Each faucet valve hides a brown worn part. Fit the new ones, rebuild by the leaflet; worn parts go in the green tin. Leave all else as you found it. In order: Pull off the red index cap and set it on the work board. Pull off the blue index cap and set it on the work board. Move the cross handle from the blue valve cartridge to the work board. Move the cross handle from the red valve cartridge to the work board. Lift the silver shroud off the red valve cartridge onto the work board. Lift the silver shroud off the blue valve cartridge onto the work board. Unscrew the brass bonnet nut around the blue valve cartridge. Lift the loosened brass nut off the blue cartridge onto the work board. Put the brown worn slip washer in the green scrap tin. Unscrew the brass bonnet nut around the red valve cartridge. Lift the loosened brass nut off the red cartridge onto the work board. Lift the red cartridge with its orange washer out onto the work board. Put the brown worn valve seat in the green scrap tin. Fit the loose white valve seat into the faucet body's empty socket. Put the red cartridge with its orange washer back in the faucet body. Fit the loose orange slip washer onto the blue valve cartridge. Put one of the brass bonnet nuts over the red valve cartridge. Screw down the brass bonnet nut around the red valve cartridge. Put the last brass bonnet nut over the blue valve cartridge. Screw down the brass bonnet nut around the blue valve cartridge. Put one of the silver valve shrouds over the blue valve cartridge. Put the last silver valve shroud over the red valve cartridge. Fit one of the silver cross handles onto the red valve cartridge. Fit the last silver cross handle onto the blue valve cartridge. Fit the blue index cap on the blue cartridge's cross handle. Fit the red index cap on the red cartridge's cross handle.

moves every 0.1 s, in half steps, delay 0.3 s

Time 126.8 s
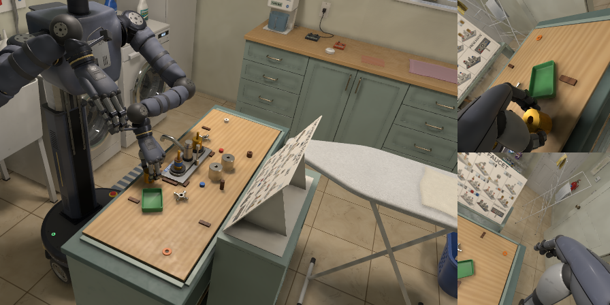C536 R436631455500600500584500445096t515488623i521606624m504606625r487607622l472604602e354632452 L453721506500600500436500577033t515478624i524431625m506430625r490457556l478458551e472678598

Lt500502500i500497500m500497500
Lt500503500i500496500m500496500
Lt500505500i500493500m500494500r500501502l500501501
Lr500502504l500501502
Lt500502500r500503505l501502506
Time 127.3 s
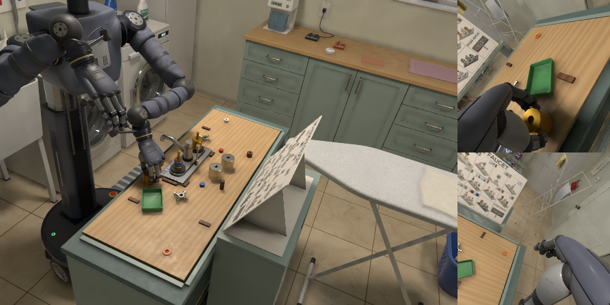C536 R436631455500600500584500445096t515488623i521606624m504606625r487607622l472604602e354632452 L453723507500600500436500577039t515481625i524428626m506427626r490457556l478458551e472679599

Li499499500r500501506l500501503
L498498499t500499500m501500500l501502505
Lr500500504l501501504
Lr500500502l501501503
Lr500500502l500500502
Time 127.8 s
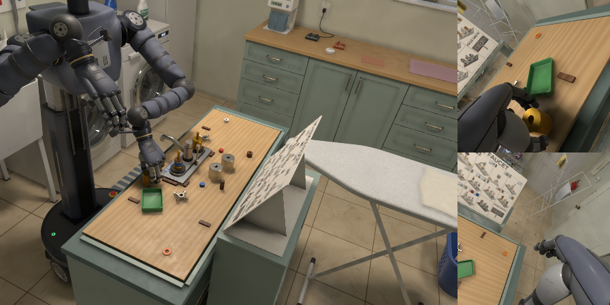C536 R436631455500600500584500445096t515488623i521606624m504606625r487607622l472604602e354632452 L453723507500600500436500577048t515485625i524422626m506422626r490460562l478460555e472679599

hold
L500496500
L500478500
L500456500t500499500m500501500
L505440504t500495499i500503499m500503499l500500499
L511430509t500498500i500502500m500502500l501500500e522468497
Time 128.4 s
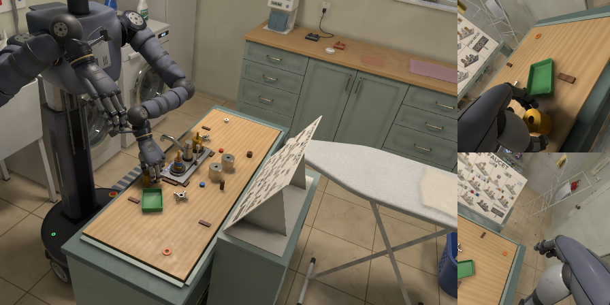C536 R436631455500600500584500445096t515488623i521606624m504606625r487607622l472604602e354632452 L453721506500600500436500576047t515484625i523422626m507422626r490459566l479461560e472678598

L531428519t500495500i500503500m500503500e531462512
L548428530t500501500i500500501m500499500e535462527
L562436538m500499500e537466541
L567442541i500499500e536468548
L568456543e532472553
